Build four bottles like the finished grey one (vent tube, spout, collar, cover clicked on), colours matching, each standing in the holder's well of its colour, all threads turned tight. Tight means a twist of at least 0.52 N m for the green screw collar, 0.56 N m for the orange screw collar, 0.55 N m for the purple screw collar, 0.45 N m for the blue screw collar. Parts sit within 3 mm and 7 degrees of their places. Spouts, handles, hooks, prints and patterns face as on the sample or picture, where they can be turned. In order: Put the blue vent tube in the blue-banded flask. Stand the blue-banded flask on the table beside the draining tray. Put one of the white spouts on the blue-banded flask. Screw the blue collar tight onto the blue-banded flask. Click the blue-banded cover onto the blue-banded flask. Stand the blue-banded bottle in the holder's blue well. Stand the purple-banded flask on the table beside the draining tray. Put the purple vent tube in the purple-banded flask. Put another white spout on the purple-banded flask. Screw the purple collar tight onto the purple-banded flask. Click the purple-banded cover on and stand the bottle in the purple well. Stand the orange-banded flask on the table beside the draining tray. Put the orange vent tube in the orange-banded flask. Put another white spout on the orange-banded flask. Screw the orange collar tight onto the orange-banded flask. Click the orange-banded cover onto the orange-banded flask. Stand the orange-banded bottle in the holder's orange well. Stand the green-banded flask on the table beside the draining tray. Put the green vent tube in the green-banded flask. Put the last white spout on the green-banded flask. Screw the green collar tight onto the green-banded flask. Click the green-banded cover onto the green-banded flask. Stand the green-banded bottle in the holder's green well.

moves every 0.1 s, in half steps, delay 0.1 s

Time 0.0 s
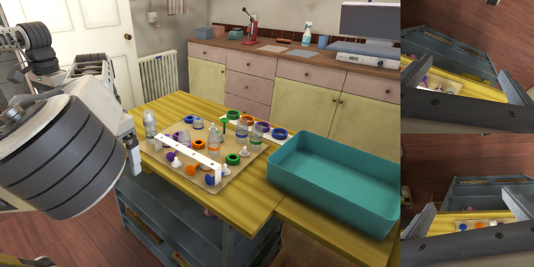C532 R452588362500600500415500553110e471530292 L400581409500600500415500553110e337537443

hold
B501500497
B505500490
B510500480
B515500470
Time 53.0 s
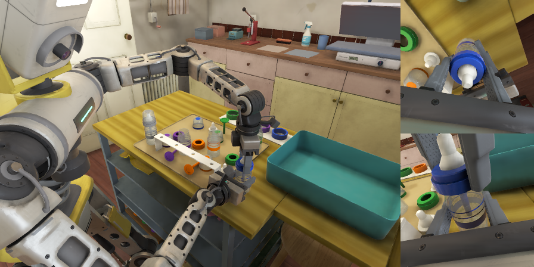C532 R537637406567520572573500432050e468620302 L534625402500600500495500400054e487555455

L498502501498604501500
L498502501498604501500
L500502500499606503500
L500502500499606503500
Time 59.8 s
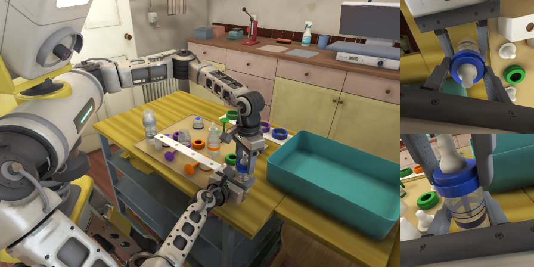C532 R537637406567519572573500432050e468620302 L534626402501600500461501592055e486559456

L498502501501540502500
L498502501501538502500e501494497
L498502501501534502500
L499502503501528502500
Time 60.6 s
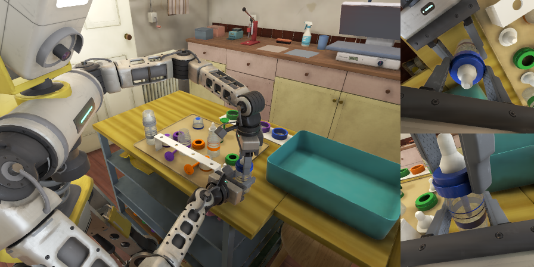C532 R537637406569519570571500430050e467621303 L534626402500600499497501600054e486559456

hold
L500500500500504500500
hold
L500496500
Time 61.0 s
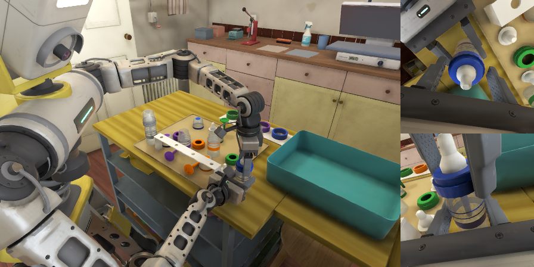C532 R537637406567519572573500432050e468620302 L534626403500600500499500600068e486559456

L502482499
L502460499
L500438500
L499426505
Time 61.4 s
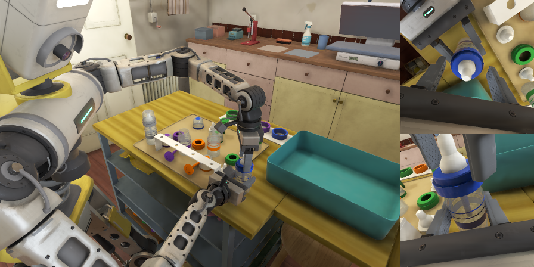C532 R537637406567519572573500432050e468620302 L534622402500600500499500600068e486557456

L491436528500496500500
L480458558501492502500
L471480581501488502500
L465496596500484500500
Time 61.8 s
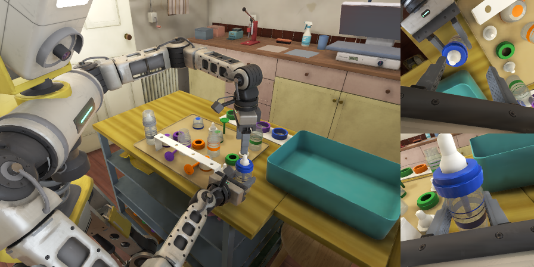C532 R537637406567519572573500432050e468620302 L532609408500600500497500600068e483551462

L463508604500482500500
L461514605500482500500e435502575
L462518603500482500500
L462518603501480502500
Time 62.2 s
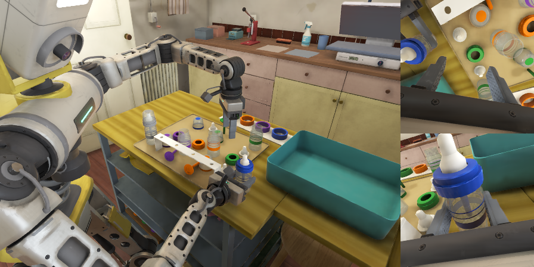C532 R537637406567519572573500432050e468620302 L524610430500600500484500599068e470551478

L462520603501480502500
L462520603500478500500
L462520603500478500500
L462520603501480502500
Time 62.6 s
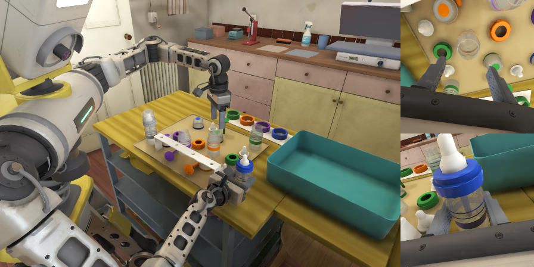C532 R537637406567519572573500432050e468620302 L515614455501600500467500594068e454554491

L464520602501480502500
L464520602500480500500
L462520603500480500500
L464524602500480500500
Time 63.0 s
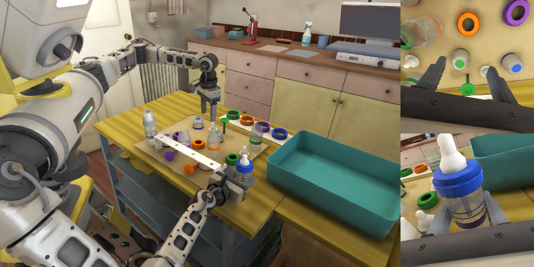C532 R537637406567519572573500432050e468620302 L508618474500600500455500589068e439558497

L466528601500482500500
L466532598501484502500
L468538585503486501500
L474542568502490499500
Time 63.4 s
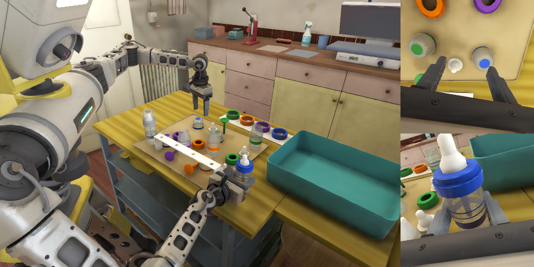C532 R537637406567519572573500432050e468620302 L499625498500600499442500582068e428560500

L484540544500492500500
L492532523
L498518508
hold
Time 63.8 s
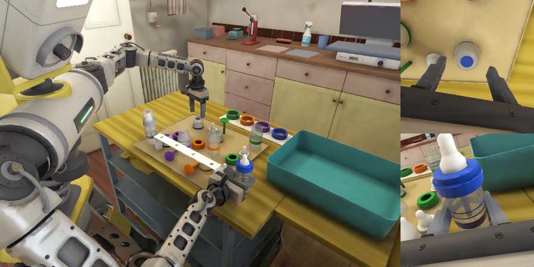C532 R537637406567519572573500432050e468620302 L496632506500600500438500579068e426561500

hold
hold
L502520499
L504540500502498499500
L504556500
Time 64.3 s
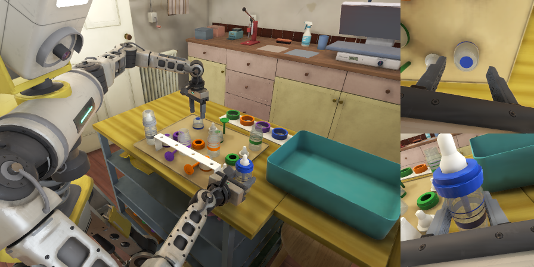C532 R537637406567519572573500432050e468620302 L496633506500600500439500579068e426562500

L503562501e521502500
L500552500
L501532502
L500516500
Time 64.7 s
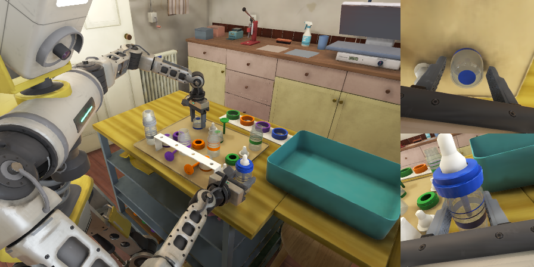C532 R537637406567519572573500432050e468620302 L496645507500600501438500578068e430563499

L500506500
hold
L500500500500500500483
hold
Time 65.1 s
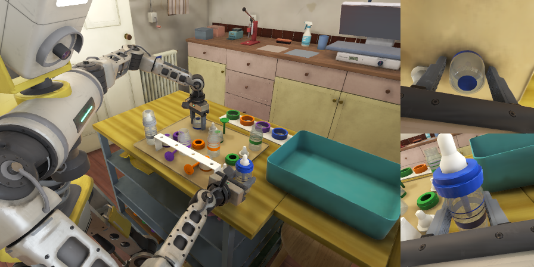C532 R537637406567519572573500432050e468620302 L496648506500600500438500578068e431563499

hold
hold
L500500500500500500497
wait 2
L500486500
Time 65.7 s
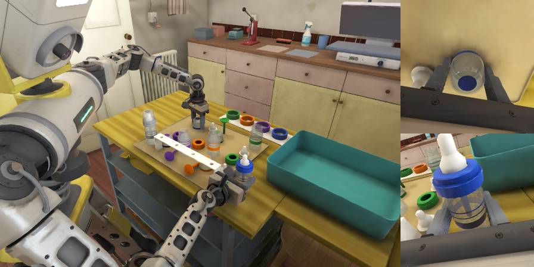C532 R537637406567519572573500432050e468620302 L496648506500600500438500578053e431563499

L502470499
L505448493500496500500
L508430482500490500500
L514426460500482500500
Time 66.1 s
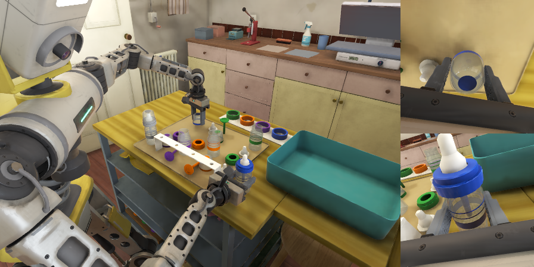C532 R537637406567519572573500432050e468620302 L497640505500600501436500577053e429562500

L521432437500478500500
L529444419498474501500
L534452411498472501500
L536462406500470500500
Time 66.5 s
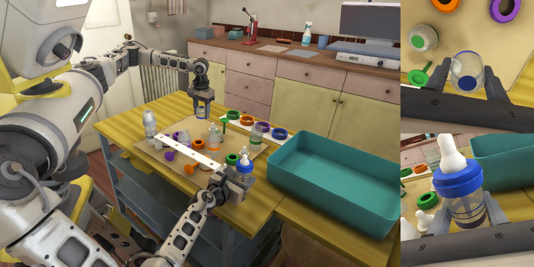C532 R537637406567519572573500432050e468620302 L502626491500600500424500565053e429560500

L536466403500468500500e554484485
L535472401500466500500e563482482
L537474400500464500500e568484477
L537476400500462500500e567484473
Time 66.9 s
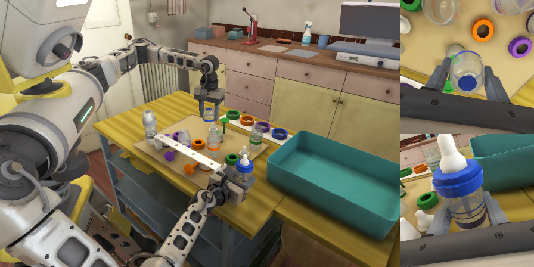C532 R537637406567519572573500432050e468620302 L509619470500600501411500545053e440557497

L535476401500462500500e569482467
L535474401498464501500e569484463
L537474400498464501500e571480455
L537478400500464500500
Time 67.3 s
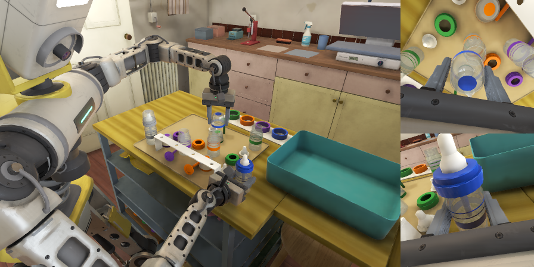C532 R537637406567519572573500432050e468620302 L517613449500600501402500520053e455554490

L537476400500466500500
L537476400499466498500
L535480401499468498500
L536484398500470500500
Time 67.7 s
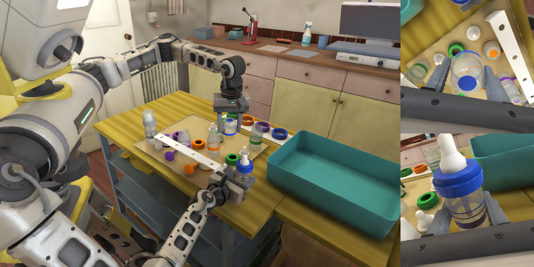C532 R537637406567519572573500432050e468620302 L524609430500600501400500497053e470550478

L537488400500472500500
L533500409499478498500
L529510426499482498500
L519520452500488500500
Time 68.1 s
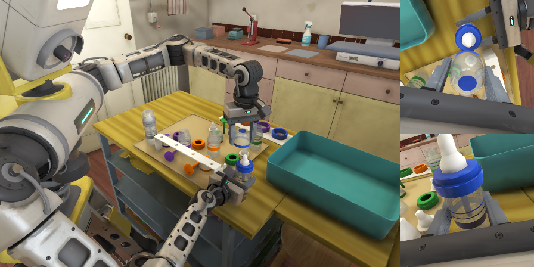C532 R537637406567519572573500432050e468620302 L532607407500600501403500476053e482548461

L509522476500494500500
L503516494
L501506497499498498500
hold
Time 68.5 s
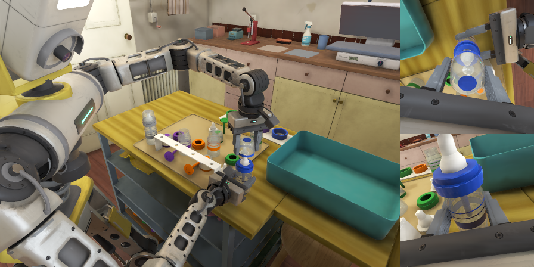C532 R537637406567519572573500432050e468620302 L534610402499600501404500471053e486550455

hold
L501518502
L501538502500502500490
L501548502501500502490
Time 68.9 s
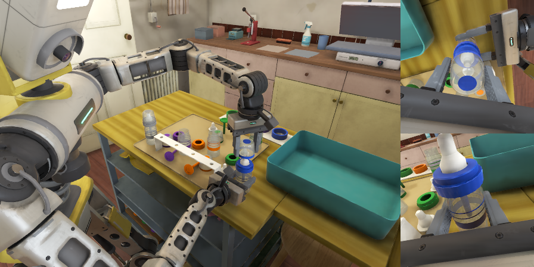C532 R537637406567519572573500432050e468620302 L534613402500600500404500471053e486551455

L501544502500500500490
L500534500
L500524500e502506499
L500518500e502500496
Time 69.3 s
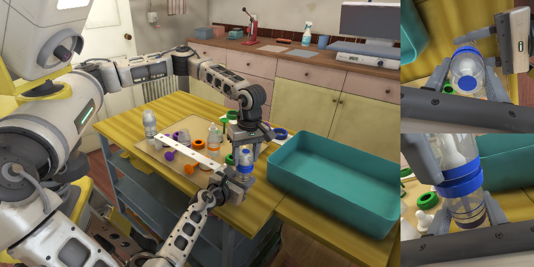C532 R537637406567519572573500432050e469620301 L534621402500600500404500471053e486555455

L500518500
L500524500
L500530500501500502500
L500530500
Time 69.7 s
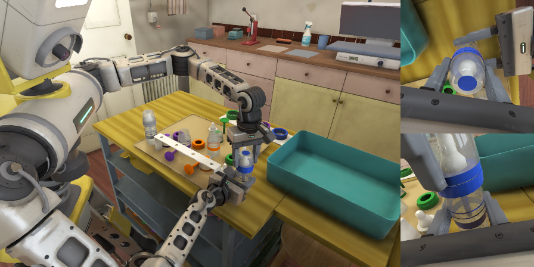C532 R537637406567519572573500432050e468620302 L534622402500600500404500471054e487555455

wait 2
L500516500
L500506500
L500500500
L500496500
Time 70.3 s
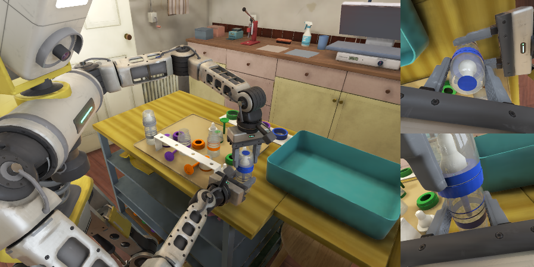C532 R537637405567519572573501432050e468620302 L534622402500600500404500471054e487555455

hold
hold
L500496500501500502514
hold
hold
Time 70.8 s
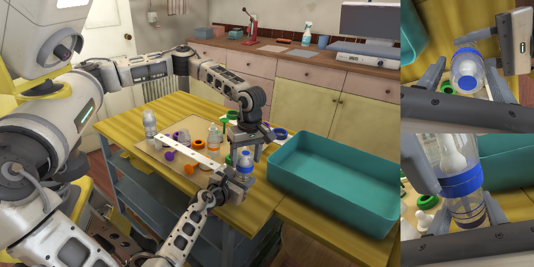C532 R537637406567519572573500432050e468620302 L534622402500600501404500471068e487555455

L500500500500500500500
L500502500497498499500
L500502500492496498500
L500504500485492495500
L502504499479488491500
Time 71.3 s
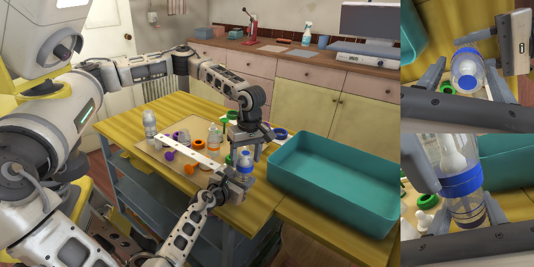C532 R537637406567519572573500432050e468620302 L534622402500600498405500469068e486555456

L502504499476484491500
L501504497473480490500
L501504497472478488500
L502504499474478487500
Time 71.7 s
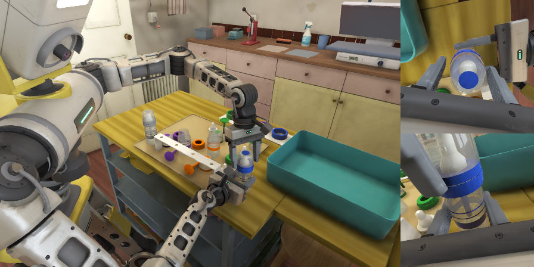C532 R537637406567519572573500432050e468620302 L534622402508598482409500459068e482558465

L502504499476476486500
L503504498478476485500
L503504498478476485500
L502504499478476482500
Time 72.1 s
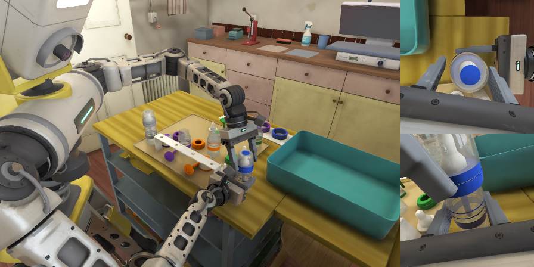C532 R537637406567519572573500432050e468620302 L535623401523592467418500443068e476561473

L503504501480476481500
L503504501480476481500
L503504501480476481500
L502504499481478479500
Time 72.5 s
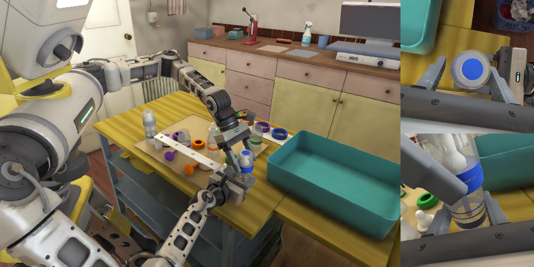C532 R537637406567519572573500432050e468620302 L535624401539583460427501431068e469565480

L502504499483478478500
L502504499483478478500
L503502501483480478500
L504500500485484478500
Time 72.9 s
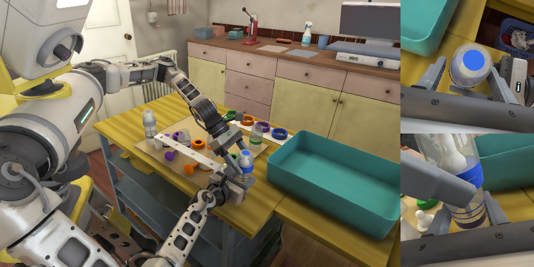C532 R537637406567519572573500432050e468620302 L536625401560568458442501419068e464572484

L503500501489488481500
L503500501492492486500
L501500502496496493500
hold
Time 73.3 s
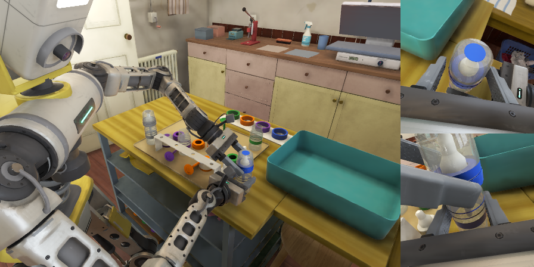C532 R537637406567519572573500432050e468620302 L536625401572555458449500414068e459581485

L500502500
L502502499500500500481
hold
L500500500
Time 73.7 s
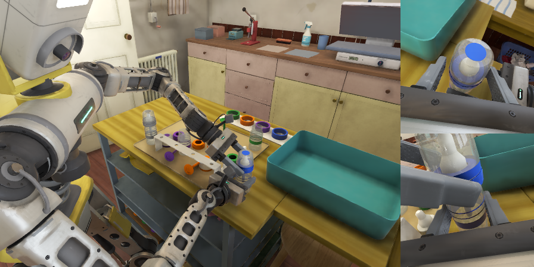C532 R537637406567519572573500432050e468620302 L536625401573554458450500413068e459581485

hold
hold
L500500500500500500492
hold
hold
R500502500500500500522
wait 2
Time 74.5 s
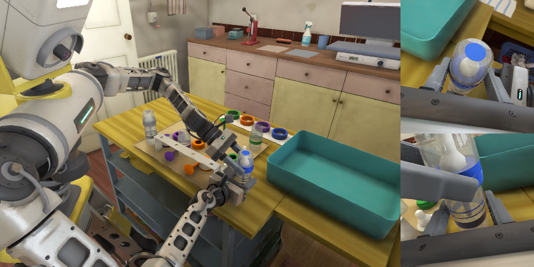C532 R537637405567519572573500432071e468620302 L536625401573554458450500413055e459581485

R501496502
R493496495 L500490500
R480494481 L501472502500498500500e504482502
R466494464 L502446503500494500500e506472503
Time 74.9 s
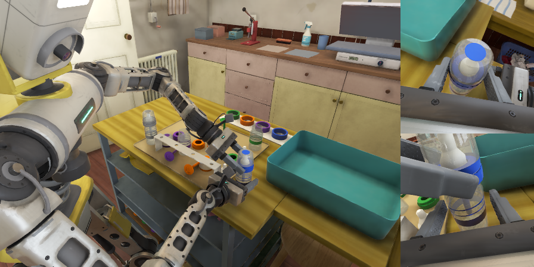C532 R537637405567519572573500432072e468620301 L536624401573554458450500413055e459581485

R456492452 L504422507500486500500e509464504
R457494453 L511408515500480500500e511462503
R468494465 L519406526500478500500e512458500
R482496480 L528414541500476500500
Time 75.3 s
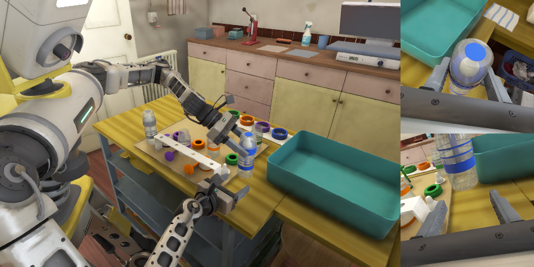C532 R527635395567519572573500432072e462620291 L538606403577554467460500408055e461574485

R493498492 L536424555499474498500
L546442568500472500500
L554460577502470499500
L557478583502470499500
